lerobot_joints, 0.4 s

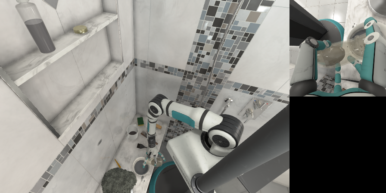R joints -26 98 83 39 32 -7, 264 194 146, -53 10 -84, 84 -7 -54, 67, tips 0 -41 146, 97 -30 141, 22 32 146, -25 36 146, -89 -29 145. Torso joints 865. Camera -66 466 1400, 61 -30 -74, -41 -91 3
{"j1.pos": -26.3, "j2.pos": 98.2, "j3.pos": 83.0, "j4.pos": 38.9, "j5.pos": 31.6, "j6.pos": -7.2, "grip.pos": 42, "thumb_x.pos": 0.0, "thumb_y.pos": -41.4, "thumb_z.pos": 146.0, "index_x.pos": 96.7, "index_y.pos": -30.4, "index_z.pos": 141.2, "middle_x.pos": 21.9, "middle_y.pos": 32.0, "middle_z.pos": 145.6, "ring_x.pos": -25.0, "ring_y.pos": 36.1, "ring_z.pos": 146.2, "little_x.pos": -89.4, "little_y.pos": -29.3, "little_z.pos": 144.5, "t1.pos": 865.4}

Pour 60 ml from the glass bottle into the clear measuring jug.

{"j1.pos": -26.7, "j2.pos": 98.3, "j3.pos": 83.1, "j4.pos": 38.4, "j5.pos": 31.4, "j6.pos": -7.3, "grip.pos": 33, "thumb_x.pos": -1.0, "thumb_y.pos": -15.1, "thumb_z.pos": 135.0, "index_x.pos": 90.2, "index_y.pos": -29.3, "index_z.pos": 144.8, "middle_x.pos": 20.0, "middle_y.pos": 19.0, "middle_z.pos": 141.6, "ring_x.pos": -12.7, "ring_y.pos": 6.2, "ring_z.pos": 133.2, "little_x.pos": -89.5, "little_y.pos": -29.4, "little_z.pos": 144.4, "t1.pos": 865.5}
